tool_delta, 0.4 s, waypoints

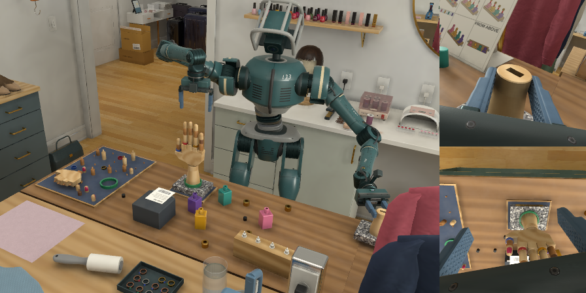R -78 640 1645, 0 100 0, 98 0 -22, 110. L 589 846 1213, 4 4 -100, -100 1 -4, 42. Base. Camera 960, 1 45 89, 100 -3 0

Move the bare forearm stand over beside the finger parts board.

R501499500500500500500 L524500498500502499490 B500500500
